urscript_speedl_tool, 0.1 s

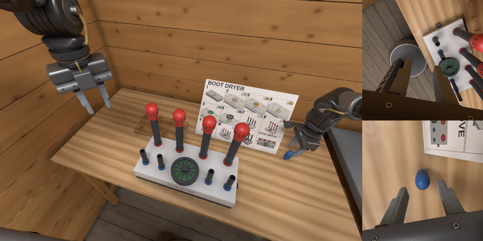R 515 610 397, 1 100 0, 19 0 98, 48. L -217 273 313, 1 100 0, 83 0 56, 34. Base. Camera 696, 0 73 69, 100 0 0

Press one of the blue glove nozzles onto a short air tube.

speedl(in_tool([-0.001, 0.002, 0.083, 0.02, 0.09, 0.00]), a=5) # right
rq_move(144) # right
speedl(in_tool([0.000, 0.000, 0.000, 0.00, 0.00, 0.00]), a=5) # left
rq_move(176) # left
set_base([0.000, 0.000, 0.00])
